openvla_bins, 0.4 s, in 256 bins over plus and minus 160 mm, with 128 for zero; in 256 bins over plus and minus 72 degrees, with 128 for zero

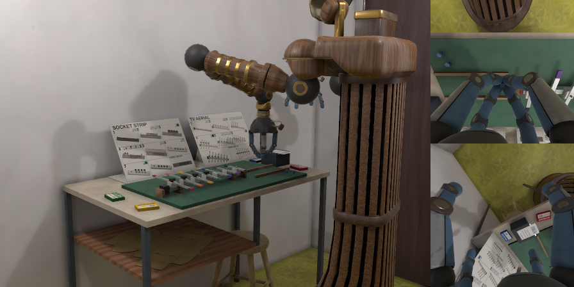R 516 -227 2759, 0 99 17, -54 14 -83, 195, tips 0 -110 179, 109 0 179, 0 109 179, -109 0 179. L 225 53 2247, 0 98 18, -4 18 -98, 9, tips 0 14 178, 14 0 179, 0 -14 178, -15 0 179. Base. Camera 573, 0 -98 -17

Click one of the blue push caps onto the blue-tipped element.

128 128 128 128 128 128 255 128 128 128 128 128 128 128 128 128 128 128 128 61 131 101 128 128 128 0 128 128 128 128 128 128 129 127 129 128 128 128 128 128 128
